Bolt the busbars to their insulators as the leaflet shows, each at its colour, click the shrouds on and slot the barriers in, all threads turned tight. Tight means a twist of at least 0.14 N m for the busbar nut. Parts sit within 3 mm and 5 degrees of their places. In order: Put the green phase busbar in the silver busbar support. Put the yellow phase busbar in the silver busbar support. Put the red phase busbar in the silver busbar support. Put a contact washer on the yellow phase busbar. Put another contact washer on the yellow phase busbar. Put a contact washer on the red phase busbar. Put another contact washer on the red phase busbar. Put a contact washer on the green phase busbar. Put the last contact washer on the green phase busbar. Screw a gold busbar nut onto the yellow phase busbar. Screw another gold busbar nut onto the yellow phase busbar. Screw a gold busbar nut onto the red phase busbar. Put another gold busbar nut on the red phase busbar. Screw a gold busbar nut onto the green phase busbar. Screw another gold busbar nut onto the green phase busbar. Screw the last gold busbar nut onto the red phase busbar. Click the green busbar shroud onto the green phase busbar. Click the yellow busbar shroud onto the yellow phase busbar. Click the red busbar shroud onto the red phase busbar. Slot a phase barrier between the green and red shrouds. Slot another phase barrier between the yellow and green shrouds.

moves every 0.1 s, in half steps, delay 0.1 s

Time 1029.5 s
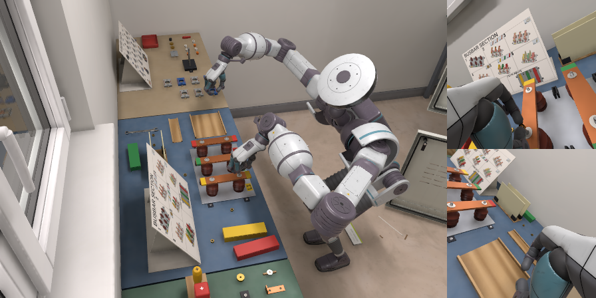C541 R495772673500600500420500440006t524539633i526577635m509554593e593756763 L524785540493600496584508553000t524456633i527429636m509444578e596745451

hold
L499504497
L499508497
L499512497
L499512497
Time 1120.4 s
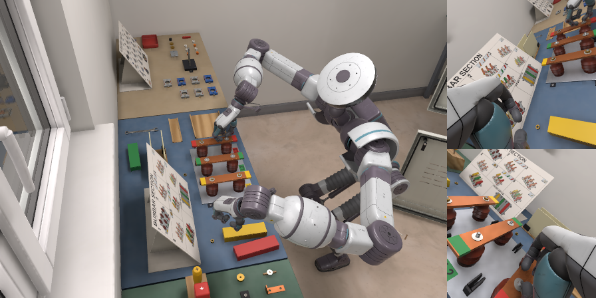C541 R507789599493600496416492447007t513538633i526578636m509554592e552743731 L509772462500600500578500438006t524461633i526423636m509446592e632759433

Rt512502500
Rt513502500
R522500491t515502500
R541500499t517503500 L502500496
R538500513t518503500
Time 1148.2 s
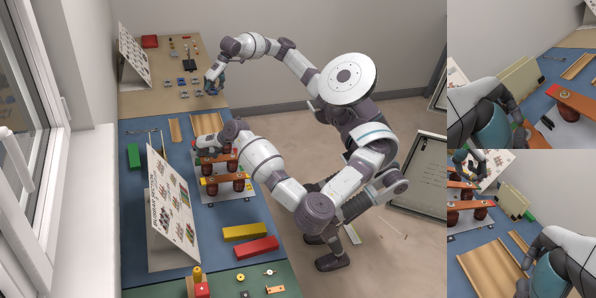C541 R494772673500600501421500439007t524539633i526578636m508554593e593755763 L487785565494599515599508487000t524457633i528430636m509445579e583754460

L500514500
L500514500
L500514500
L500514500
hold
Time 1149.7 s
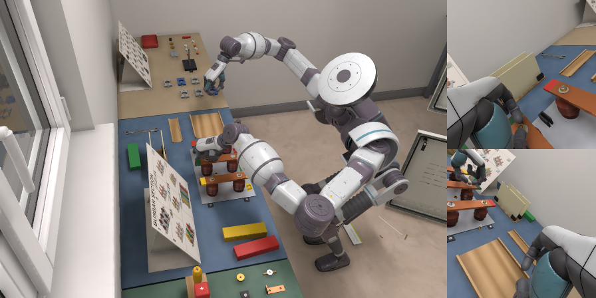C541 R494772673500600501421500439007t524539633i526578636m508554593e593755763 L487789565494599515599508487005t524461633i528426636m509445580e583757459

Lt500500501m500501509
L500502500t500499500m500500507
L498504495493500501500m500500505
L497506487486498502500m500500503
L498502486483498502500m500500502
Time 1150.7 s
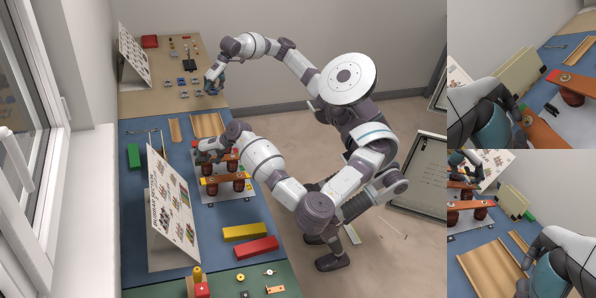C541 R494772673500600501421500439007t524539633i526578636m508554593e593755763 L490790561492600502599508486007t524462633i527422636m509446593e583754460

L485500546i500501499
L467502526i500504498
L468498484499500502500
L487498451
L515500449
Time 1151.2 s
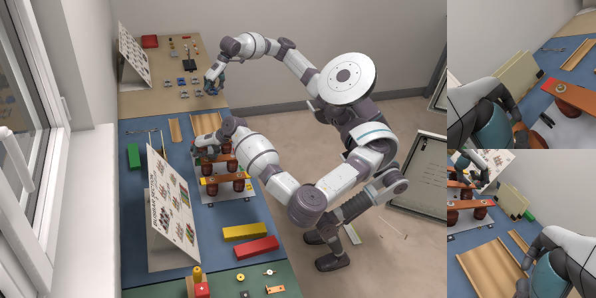C541 R494772674500600500420500439007t524539633i526578636m508554593e593755763 L485790566492600501599508486010t528465634i526423635m509446593e578753465

L531504471t496495499i500500501e530500473
L528504516t499498500e503492499
L512500551e477488522
L486498549e468492531
L468500524i501503499
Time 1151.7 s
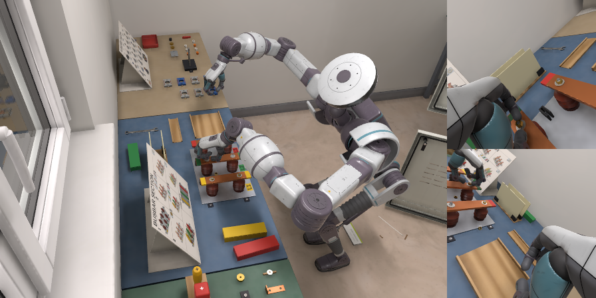C541 R494772673500600501421500439007t524539633i526578636m508554593e593755763 L490790566492600501599508487007t524461634i526421636m509446593e581752462

L470500480i500501499
L487502451i500500499
L512500450
L529504470t497496498
L528504516
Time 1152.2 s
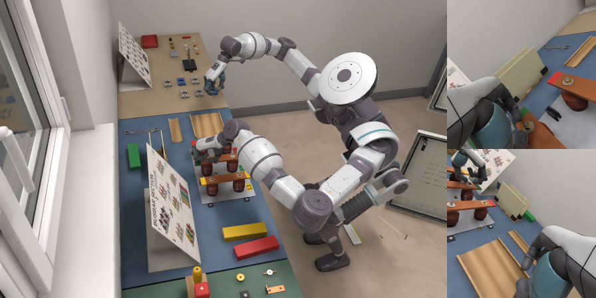C541 R494772673500600501421500439007t524539633i526578636m508554593e594754763 L487790560492600501599508487007t524462634i526422635m509446593e582753462

L513500549e478490520
L487500547
L468502524t500500501
L469498482
L487500451
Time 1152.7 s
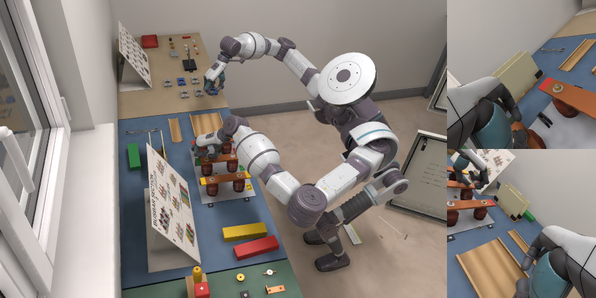C541 R494772674500600500420500439007t524539633i526578636m508554593e593755763 L485790568492600501599508486007t524462633i526422635m509446593e578752465

L512500450
L529504470t496495498e530500473
L528504516t499498499e503492499
L515500550e477490522
L487498547t501500500
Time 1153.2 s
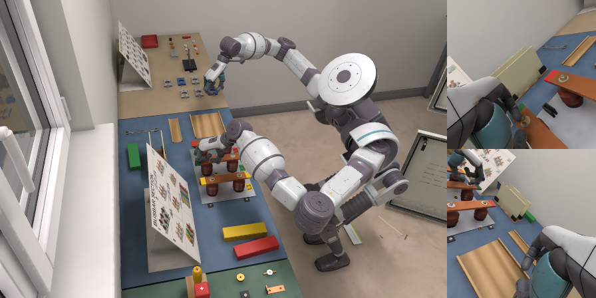C541 R494772673500600501421500439007t524539633i526578636m508554593e593755763 L490790563492600501599509487007t523461633i526421635m509446593e583753460

L468502524
L469500482
L487500451
L513498448
L529504470t495496499e530500473
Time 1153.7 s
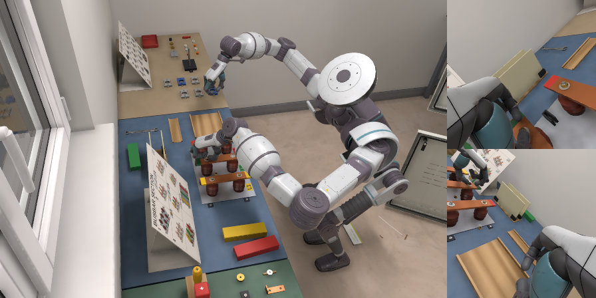C541 R495772674500600500420500439007t524539633i526578636m508554593e593755763 L486790563492600501599508487009t526464634i526422635m509446593e579753464

L528504516e503494499
L513500549t499500500e476490524
L487498547t501500500
L468502524
L467500481
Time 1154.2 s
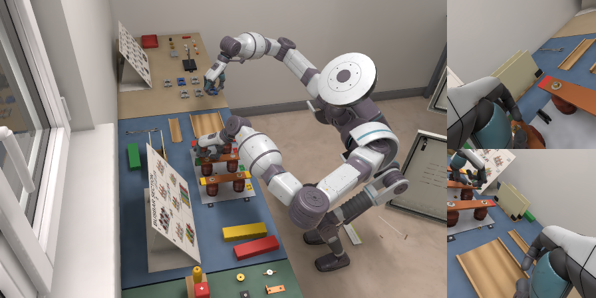C541 R494772673500600501420500439007t524539633i526578636m508554593e593755763 L488790568492600501599508486007t524461633i526422635m509446593e579752464

L483500451
L494500454t497499500
hold
Lt498497499
hold
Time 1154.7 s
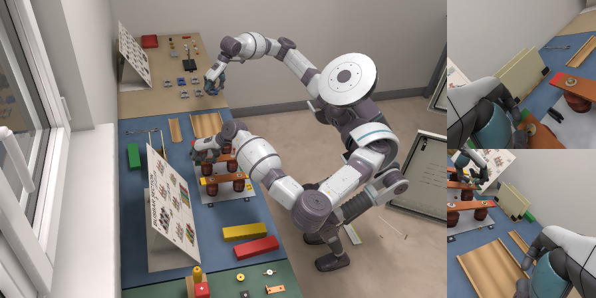C541 R494772673500600501421500439007t524539633i526578636m508554593e593755763 L484790561492600501599508487008t524462634i526422635m509446593e581754462

hold
hold
Lt501500500
L500500500
hold
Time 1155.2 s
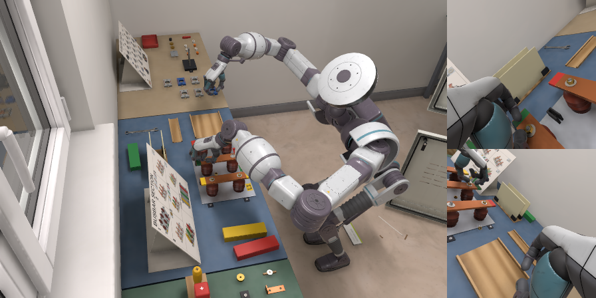C541 R494772673500600501421500439007t524539633i526578636m508554593e593755763 L484790561492600501599508487007t524461633i526422635m509446593e581754462

hold
hold
L522500493e516492486
L539500493
L533498519
L514500548
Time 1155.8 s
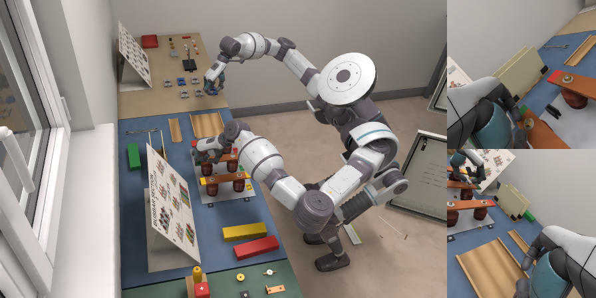C541 R494772673500600501421500439007t524539633i526578636m508554593e593755763 L489790560492600501599508487007t524461633i526422635m509446593e583753460

L485502546
L467504526i501504499
L469500482e499496502
L487498451
L514498451
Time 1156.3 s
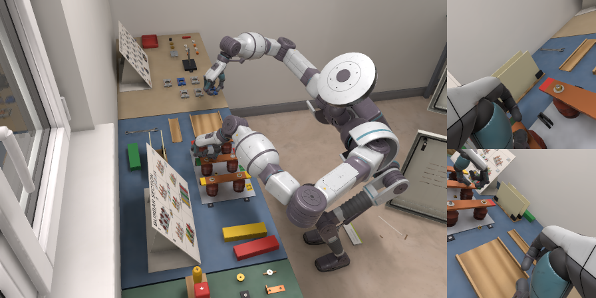C541 R494772674500600500420500439007t524539633i526578636m508554593e593755763 L485790567492600501599508486007t526462633i527423635m509446593e578752465

L530502473t496496498i500499500
L528502516
L513500549
L487500547t501500501i500501500
L468502524i500503500e472494528
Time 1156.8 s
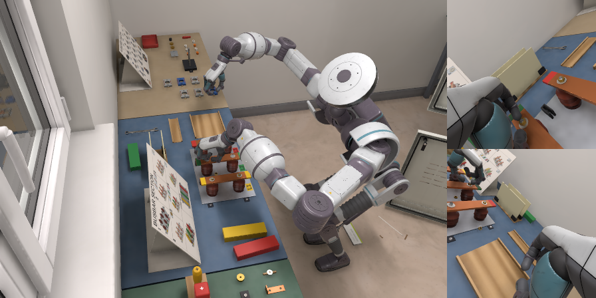C541 R494772673500600501421500439007t524539633i526578636m508554593e593754763 L490790565491600501599509487008t524461633i526420636m509446593e581753462

L470500480e500496500
L487500451e523502478
L512498450t497500500e532506469
L530500468t493497498e530502473
L528502515t498499499e504498497
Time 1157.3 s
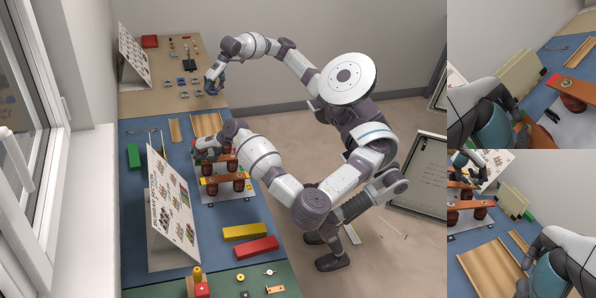C541 R494772673500600500420500439007t524539633i526578636m508554593e593755763 L487790562492600501599508487008t526462634i526422636m509446593e581753462

L513500549e477492522
L487500547
L467502526
L469500482
L487500451
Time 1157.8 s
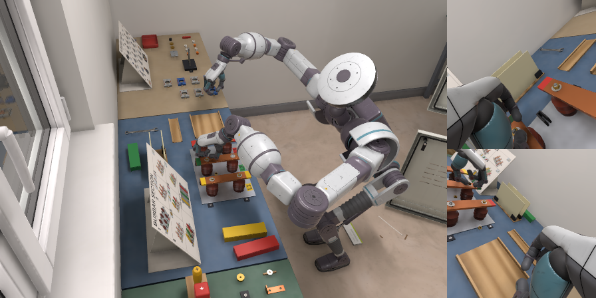C541 R494772674500600501420500439007t524539633i526578636m508554593e593755763 L487790568492600501599508486007t524461633i526422636m509446593e578752465

L513500448
L530502464e533496470
L529504513
L513500549
L486500549
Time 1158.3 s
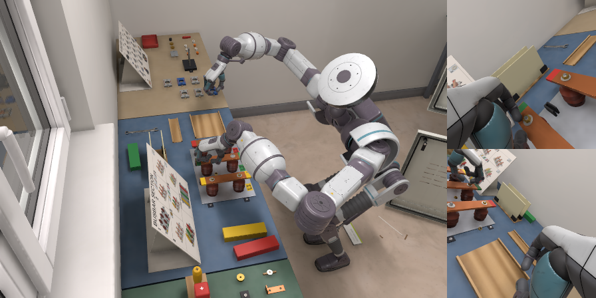C541 R494772672500600501421500439007t524539633i526578636m508554593e593755763 L490790561492600501599508487007t524462633i526422636m509446593e583752460

L467502528
L469500482i500501499
L487498451
L513500448e535500466
L529502465
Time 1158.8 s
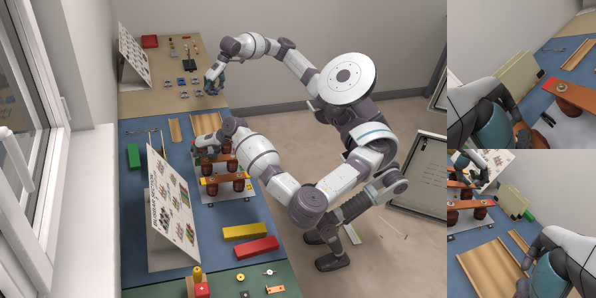C541 R494772674500600500420500439007t524539633i526578636m508554593e593755763 L486790565492600501599508486010t530465635i526423635m509446593e579753464

L528502515
L513500549
L486500549
L468500526
L471500483e499494502
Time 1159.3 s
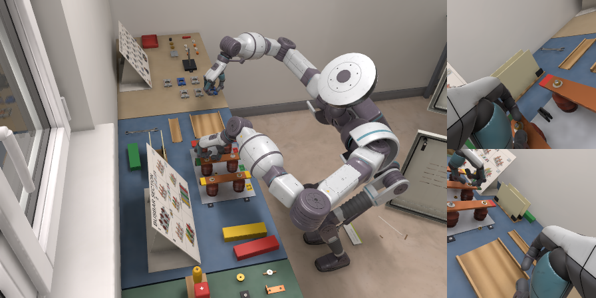C541 R494772673500600501421500439007t524539633i526578636m508554593e593755763 L489790567492600501599508487008t524462633i526422635m509446593e579753464

L486500452
L502500456
L512502472t493500500
L510502489499500497500
L508500511501500494500t495500499
